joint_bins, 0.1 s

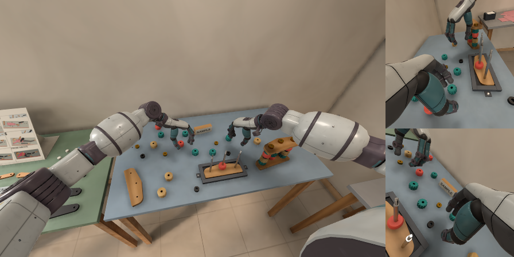R joints 28 70 -30 111 59 -49 14, 599 -402 918, 0 0 -100, 94 34 0, 50, tips 21 23 153, 34 93 155, 9 93 155. L joints 68 19 -67 77 90 -65 -23, 658 -120 902, -34 -10 -94, -28 96 1, 50, tips 21 -23 153, 34 -93 154, 9 -93 155. Torso joints 545. Camera 138 -22 1528, 69 -19 -70, -27 -96 0

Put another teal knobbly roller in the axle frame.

128 128 128 128 128 128 128 107 128 128 128 128 128 128 128 128 128 129 116 129 106 134 123 113 107 128 128 128 128 128 128 128 128 128 128
